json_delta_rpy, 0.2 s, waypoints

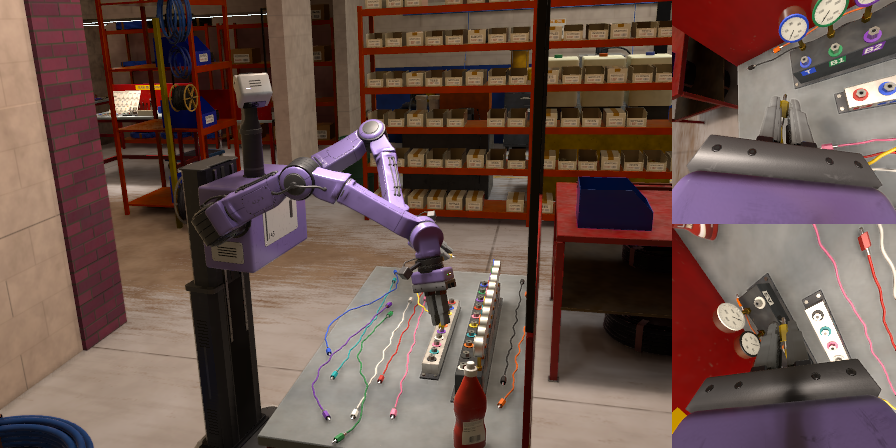R 682 -213 157, 25 -21 -94, -93 21 -30, 13. L 560 266 154, 68 33 -65, -13 -82 -55, 13. Base. Camera 1113 -1666 859, -42 86 -29, 91 42 -5

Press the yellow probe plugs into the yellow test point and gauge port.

{"right": {"position": {"x": 8.0, "y": 21.5, "z": 25.6}, "rotation": {"roll": 7.5, "pitch": -3.3, "yaw": -5.8}, "grip": 0.00}, "left": {"position": {"x": 5.2, "y": -26.7, "z": 21.1}, "rotation": {"roll": 11.8, "pitch": 3.3, "yaw": -16.6}, "grip": 0.00}}
